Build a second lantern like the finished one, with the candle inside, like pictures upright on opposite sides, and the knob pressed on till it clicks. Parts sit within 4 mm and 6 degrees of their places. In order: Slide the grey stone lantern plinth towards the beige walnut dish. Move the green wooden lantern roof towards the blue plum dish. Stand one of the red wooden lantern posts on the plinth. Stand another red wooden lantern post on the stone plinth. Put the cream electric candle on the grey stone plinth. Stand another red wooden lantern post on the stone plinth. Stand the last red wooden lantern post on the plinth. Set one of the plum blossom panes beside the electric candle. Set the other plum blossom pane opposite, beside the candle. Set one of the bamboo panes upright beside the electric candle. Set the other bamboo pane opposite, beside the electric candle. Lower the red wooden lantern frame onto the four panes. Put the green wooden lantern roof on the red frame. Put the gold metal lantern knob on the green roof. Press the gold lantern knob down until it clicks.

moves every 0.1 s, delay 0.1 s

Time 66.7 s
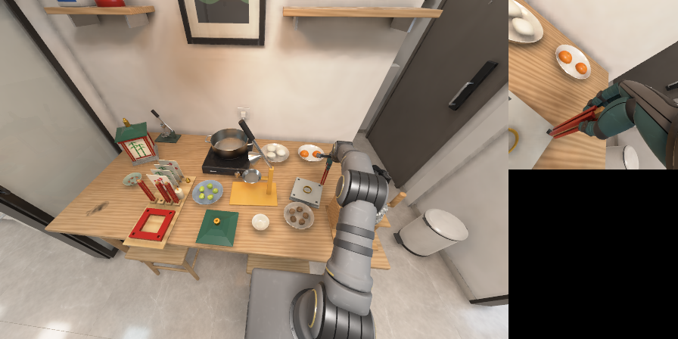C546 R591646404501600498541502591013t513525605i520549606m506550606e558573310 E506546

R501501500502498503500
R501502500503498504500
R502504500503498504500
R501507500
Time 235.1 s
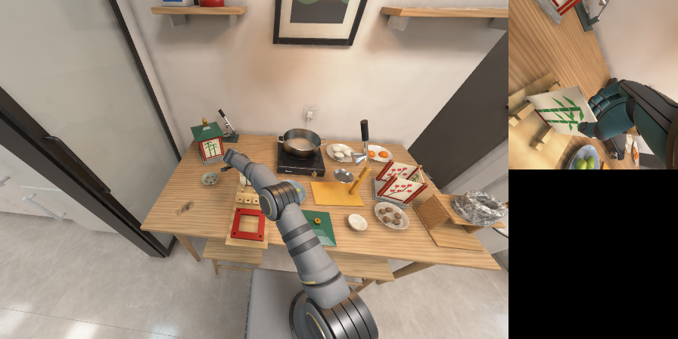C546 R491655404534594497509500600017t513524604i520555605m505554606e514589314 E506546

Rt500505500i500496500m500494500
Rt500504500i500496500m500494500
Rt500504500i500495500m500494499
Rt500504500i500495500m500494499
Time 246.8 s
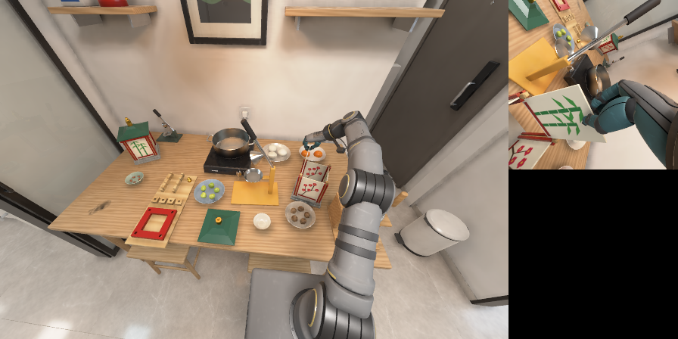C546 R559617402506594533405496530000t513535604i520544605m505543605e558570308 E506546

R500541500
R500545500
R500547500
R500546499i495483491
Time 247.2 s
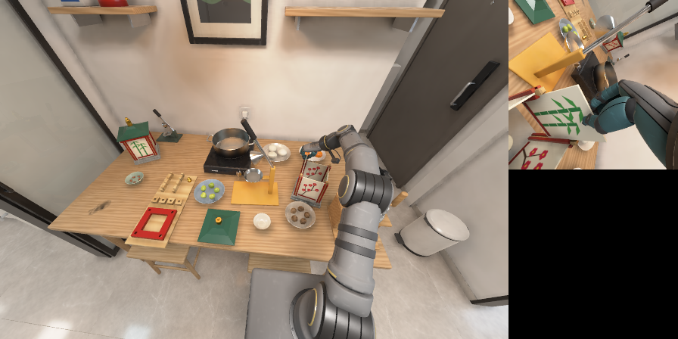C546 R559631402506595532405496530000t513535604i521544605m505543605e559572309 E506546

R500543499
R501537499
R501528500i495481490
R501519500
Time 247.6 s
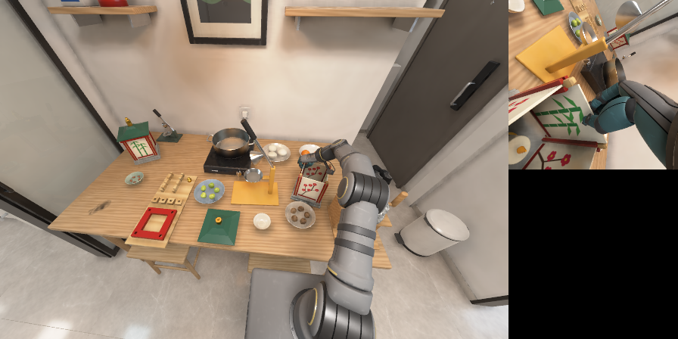C546 R559646402506595532405496530000t512535604i519544605m505543605e561576311 E506546

R500509500
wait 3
Rt501522490i497491496m499487492
Rt500499500i500499500m500499500
R500500500i500501500m500501500
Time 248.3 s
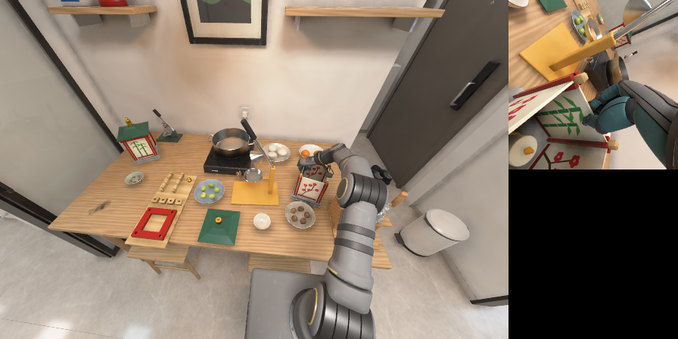C546 R559650402506594532405496530000t512534604i520544605m505543605e561578312 E506546

Rt500499500i501502500m501502500
Rt500499499i500502499m500502499
Ri500503500m500502500
Rt500492500i500509500m500510500
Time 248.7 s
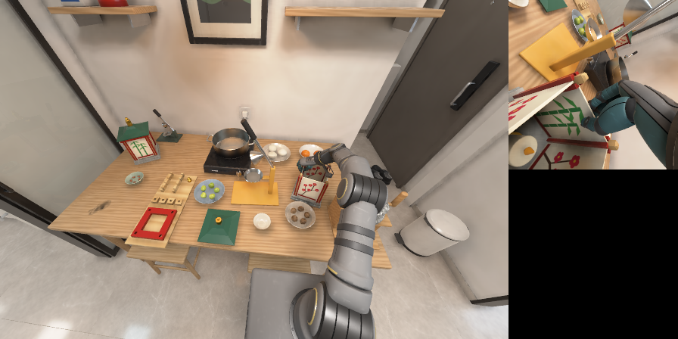C546 R559650402506595532405496530002t512531604i521546605m505545605e561578312 E506546

Rt500486500i500514500m500514500
Rt500483501i500517500m500518500
Ri500512500
hold
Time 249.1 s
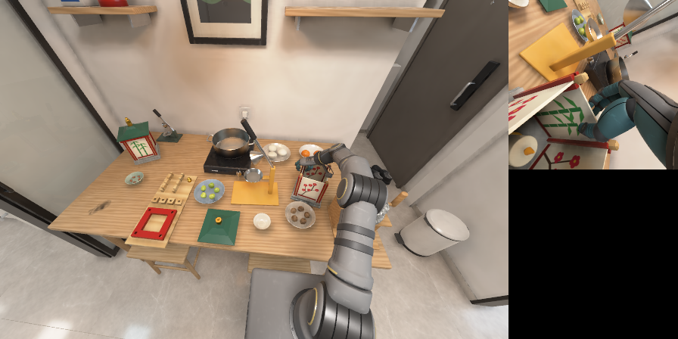C546 R559650402506595532405496530027t512520604i520559605m505559605e561578312 E506546

hold
hold
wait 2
R500498500
R500497500
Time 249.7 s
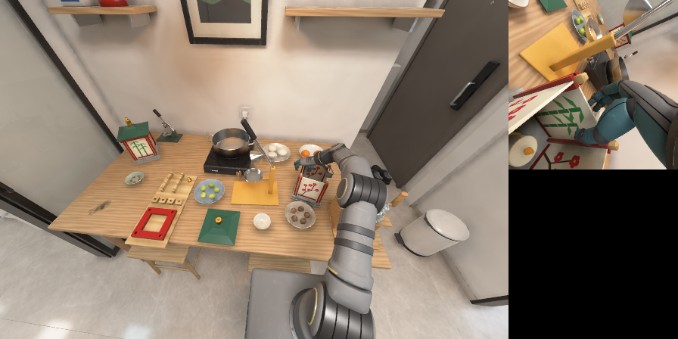C546 R559650402506595532405496530040t512513605i521566605m505566605e561578312 E506546

R500495500
R500488499
R499475498
R493466490500502500500
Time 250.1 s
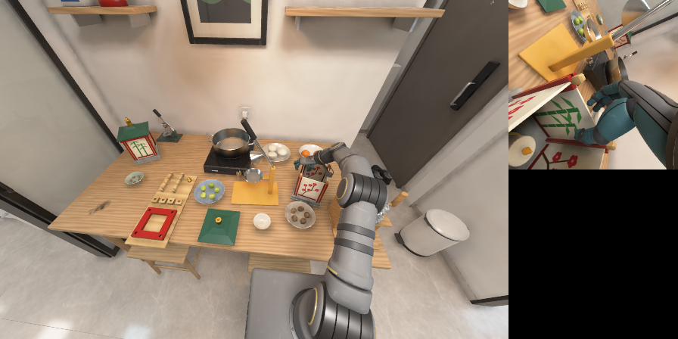C546 R559648402506595532405496530040t512513605i521566605m505566605e561577312 E506546

R484464479499506500500
R474468467498509501500
R467471458497512501500
R463474453497513501500
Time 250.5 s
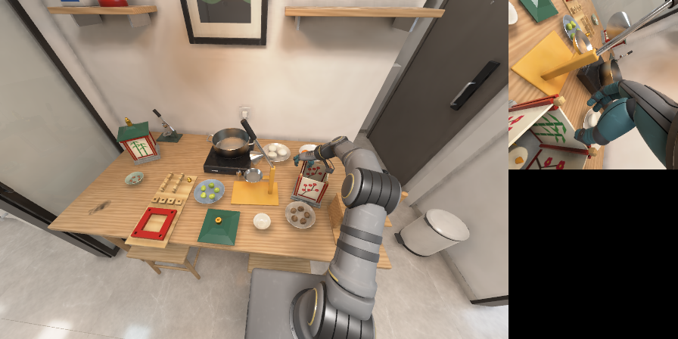C546 R555637396508595531407496536040t512513605i521566605m505566605e557565304 E506546

R461476451496513501500
R458480453496513502500
R454484456496514502500
R449490461496515502500
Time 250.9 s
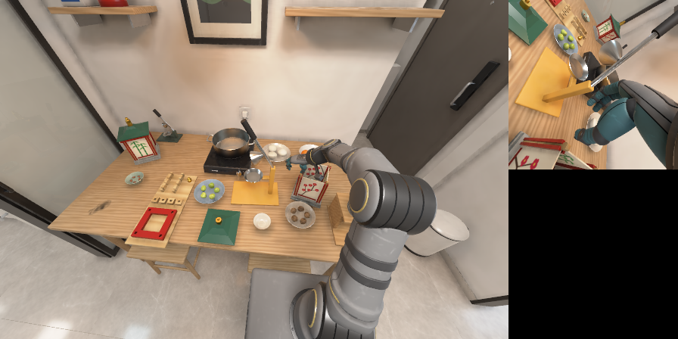C546 R541628380511596526414497550040t512513605i521566605m505566605e549550287 E506546

R444496466496515502500
R441504474496515502500
R439510481496514503500
R438515487497514503500
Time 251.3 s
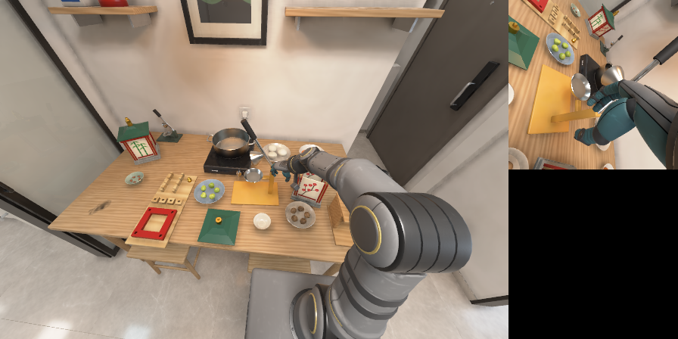C546 R522626367514597520424497566040t512513605i521566605m505566605e541544274 E506546

R438518490497514503500
R440519492497513503500
R445517494498512503500
R455514495499510502500
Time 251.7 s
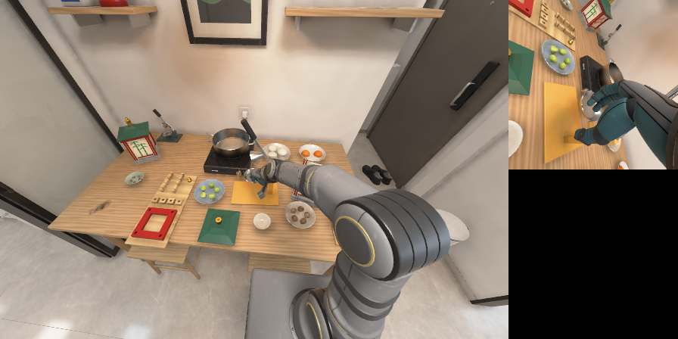C546 R501632362514598514436498577040t512513605i521566605m505566605e536545275 E506546

R468510496499507501500
R481505498499505501500
hold
hold
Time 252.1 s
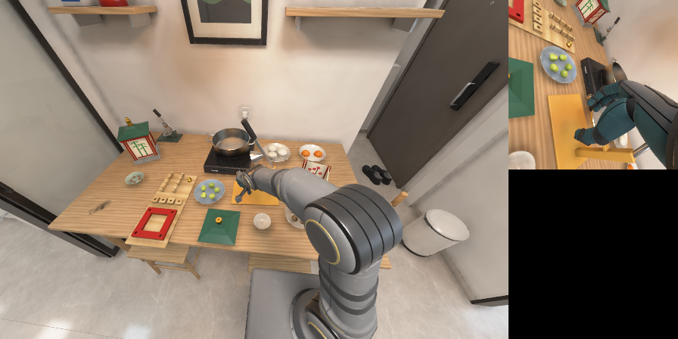C546 R488636361513599511444498583040t512513605i521566605m505566605e527546277 E506546

hold
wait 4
R502500501
hold
hold
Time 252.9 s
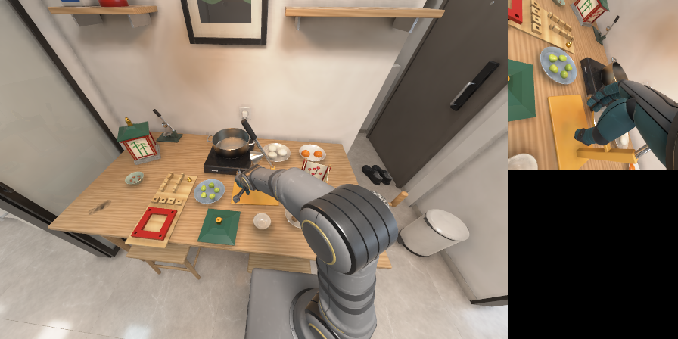C546 R487636361513599510445498584040t512513605i521566605m505566605e527547277 E506546

hold
B500501500
B499510500
B498525500
R498500500 B497541499
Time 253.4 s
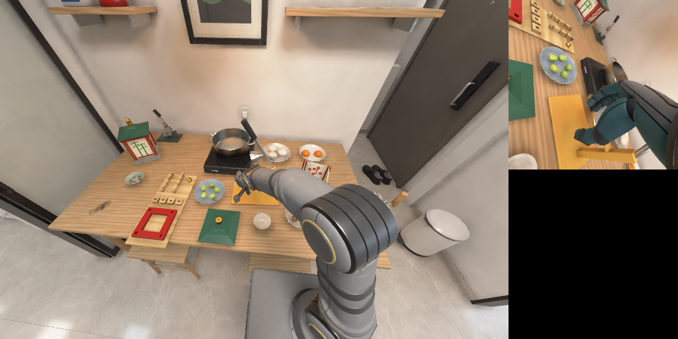C546 R487636361513599510445498584040t512513605i521566605m505566605e526547277 E506546

B497548499
B497547499
B498535500
B499519500
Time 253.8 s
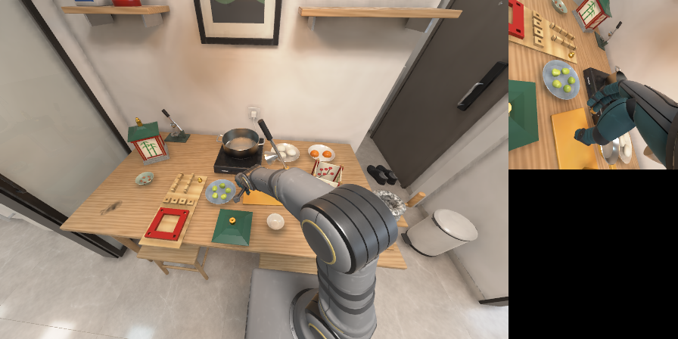C546 R487636361513599510445498584040t512513605i521566605m505566605e527547277 E506546

hold
hold
hold
hold
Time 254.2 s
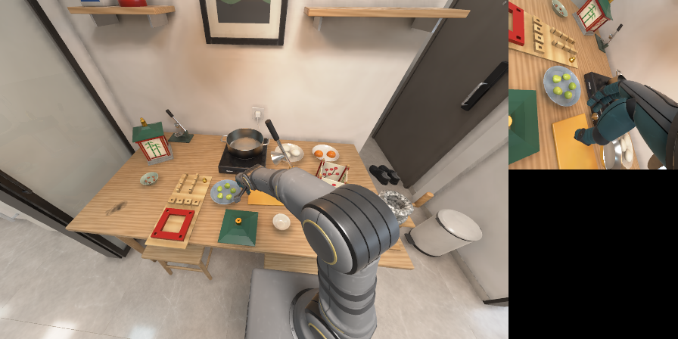C546 R487636361513599511445498584040t512513605i521566605m505566605e527547277 E506546

hold
hold
R494503499500498501500t500498500i499502500m500502500
R485508497499494501500t500495500i499505500m500505500
